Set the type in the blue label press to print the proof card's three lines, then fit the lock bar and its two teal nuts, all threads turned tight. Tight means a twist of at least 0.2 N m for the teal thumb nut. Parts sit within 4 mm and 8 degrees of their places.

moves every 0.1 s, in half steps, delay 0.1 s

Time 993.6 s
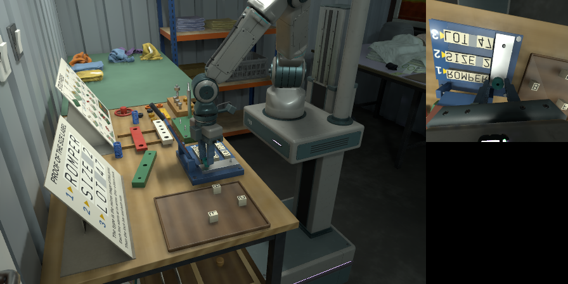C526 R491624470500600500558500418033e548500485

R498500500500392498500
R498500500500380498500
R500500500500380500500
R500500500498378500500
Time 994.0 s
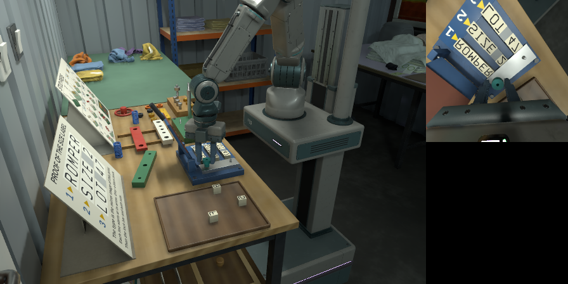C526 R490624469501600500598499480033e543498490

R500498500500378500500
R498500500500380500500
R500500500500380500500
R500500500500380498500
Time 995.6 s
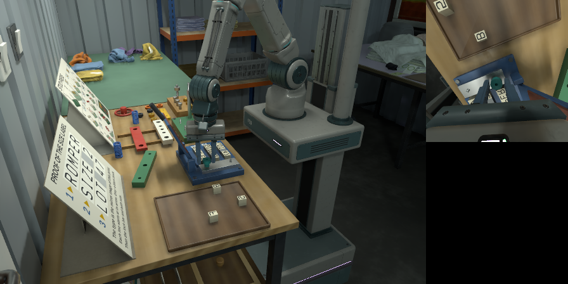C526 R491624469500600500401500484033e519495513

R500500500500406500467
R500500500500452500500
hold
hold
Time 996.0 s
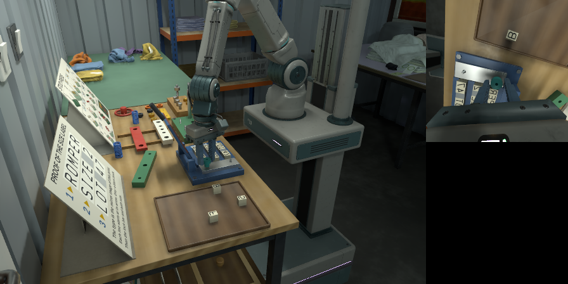C526 R490624469500600500424500436033e515496518

hold
hold
R500500500500526500500
R500500500500572500500
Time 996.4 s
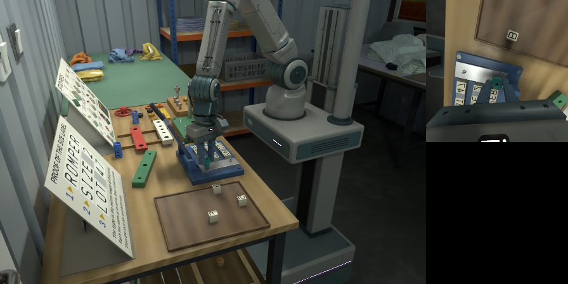C526 R491624470500600500422500437026e515496518

R500500500500608500500
R498500500500620500500
R498500498500620500500
R498500498500620500500
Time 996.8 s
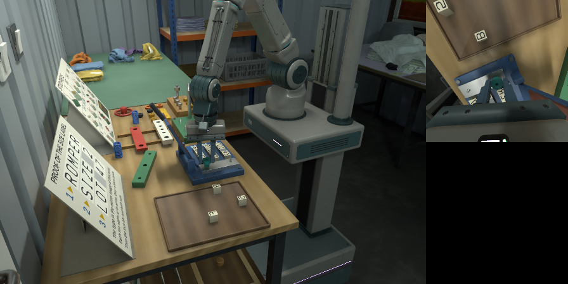C526 R491624470500600499400500507026e519495513

R498500498500622500500
R496500498500622500500
R496498500500622500500
R496498500500622500500
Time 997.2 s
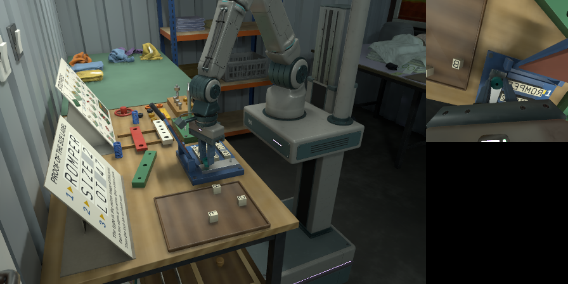C526 R491624469501600500450501587026e526494506

R496498500500620500500
R496498500500620502500
R496498500500622502500
R496498500500622502500
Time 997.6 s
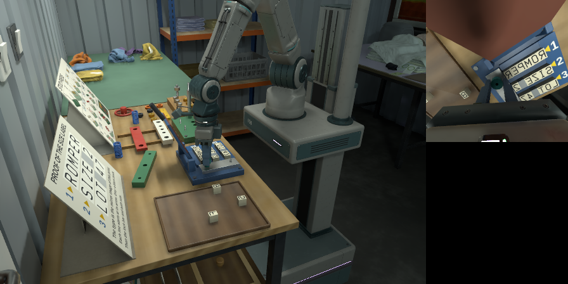C526 R491624469501600499524500597026e531494502

R496498502500622500500
R496498502502622500500
R496498502502620500500
R496498502502620502500
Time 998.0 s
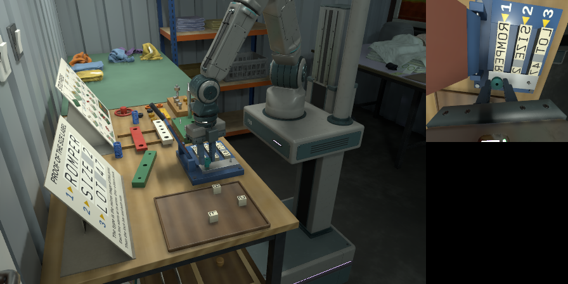C526 R491624469501600499590499544026e536495497

R498498502502622502500
R498498502502622500500
R498498502500622500500
R498496502500620502500
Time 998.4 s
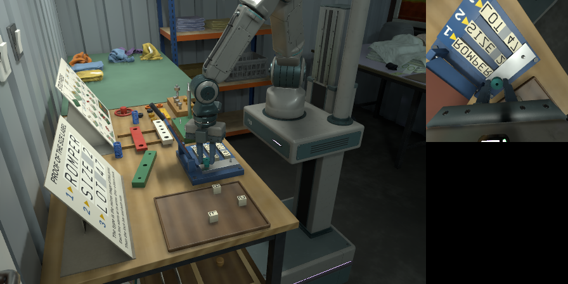C526 R491624469501600499591499459026e542498490

R498496502502594502500
R498496502502548502500
R500496502500514500500
hold
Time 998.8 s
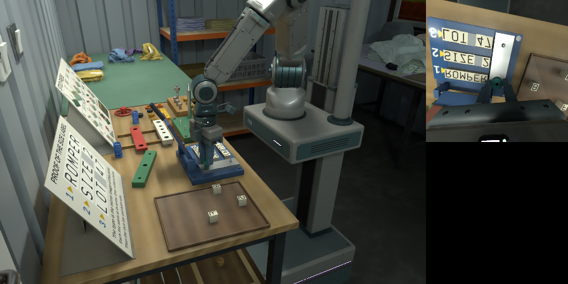C526 R490624469501600500557499418026e548501485

hold
R500496502500500500510
R500496502500500500507
hold
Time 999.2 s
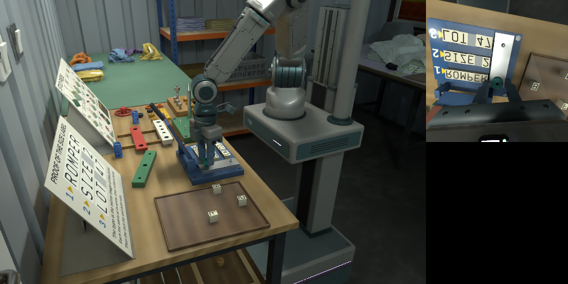C526 R490624469500600499557499418033e548500485

R500502500
R500502500500472500500
R500500500500426500500
R500500502500394500500
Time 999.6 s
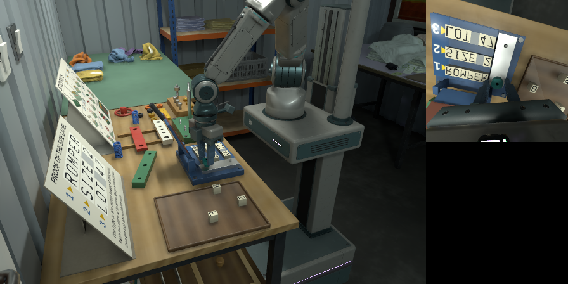C526 R490624469500600499568499426033e547500486

R500500500500382500500
R500500500500378500500
R500500500500378500500
R500500502500380500500
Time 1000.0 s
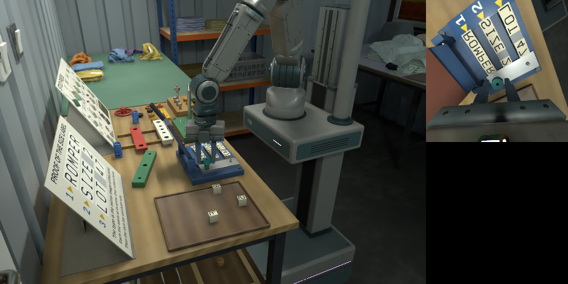C526 R490624469500600500600500503033e541497492

R500500500500380498500
R500498500500378498500
R500500500500378500500
R500500500500380500500
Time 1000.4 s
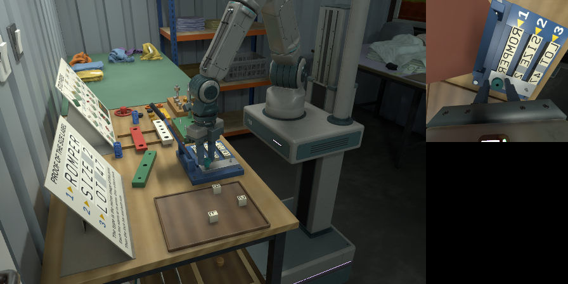C526 R490624469500600500553500585033e533495500

R500500500500380500500
R500500500500380498500
R500500502500380498500
R500500500500380500500
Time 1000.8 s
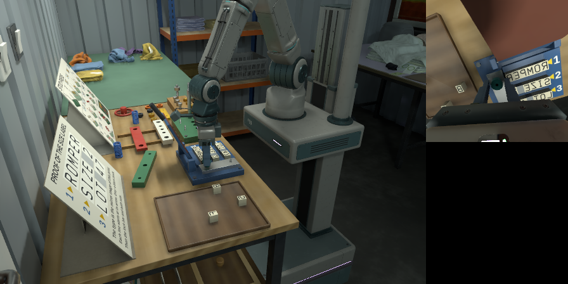C526 R491624469500600500480500598033e529494504

R500500500500380500500
R500500500500378500500
R500500500500378500500
R500500502500380500500
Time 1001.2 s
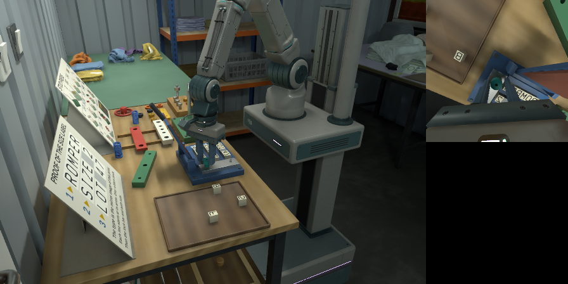C526 R490624469500600500412500547033e523494509

R500500502500380500500
R500500500500380500500
R500500500500380500500
R500500500500406500467
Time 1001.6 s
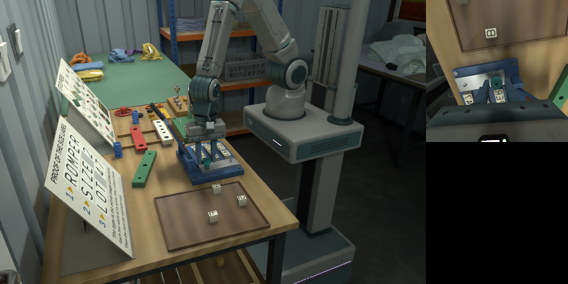C526 R490624469500600500407500463033e518495515

R500500500500452500500
R500500498500486500500
hold
R500500498500528500500
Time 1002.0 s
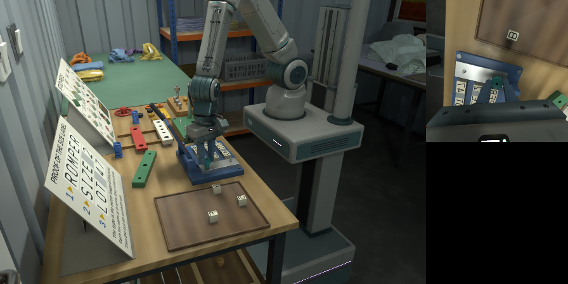C526 R491624470500600500424500435026e515496518

R500500498500574500500
R500500498500608500500
R498500498500622500500
R498500498500624500500
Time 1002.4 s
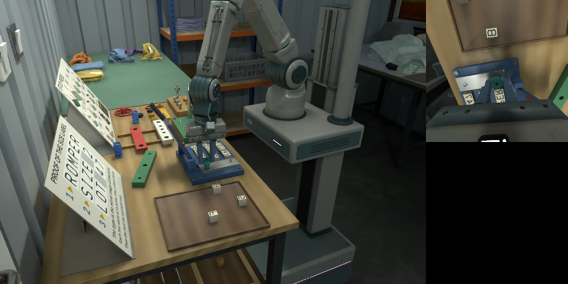C526 R491624470500600500401500484026e518495515

R498500498500624500500
R498500498500624500500
R496500498500624500500
R496500498500624502500
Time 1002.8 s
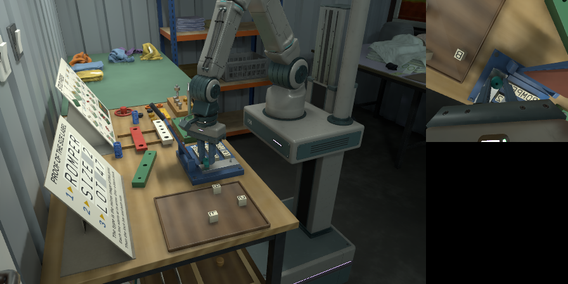C526 R491624469501600500432501573026e525494508

R496498498500624502500
R496498500500624502500
R496498500500624502500
R496498500500624502500
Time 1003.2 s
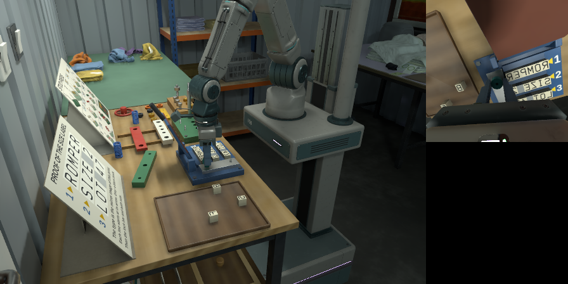C526 R491624469501600500501500600026e529494504

R496498500500624502500
R496498502500626502500
R496498502502626502500
R496498502502624502500
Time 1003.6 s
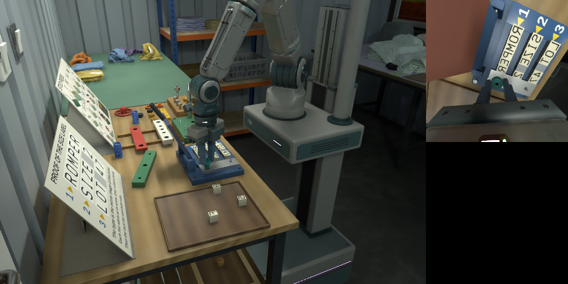C526 R491624469501600499584500554026e536495497

R496498502502624500500
R496498504500624500500
R498498504500624502500
R498498504502624502500
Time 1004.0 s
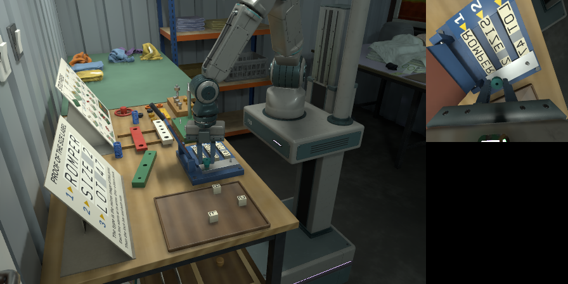C526 R491624469501600499598499481026e540497492

R498496504502624500500
R500496502502598500500
R500496502500550502500
R500496502500516502500
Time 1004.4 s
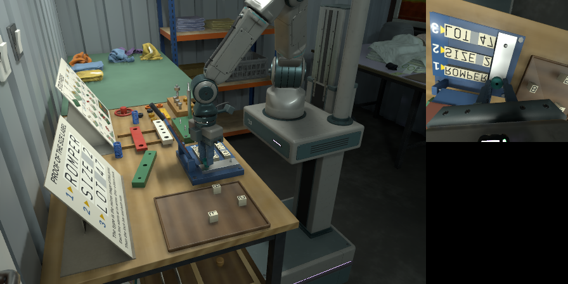C526 R490624469501600499558499419026e547500485

hold
hold
R500496502502500500510
R500496502502500500507
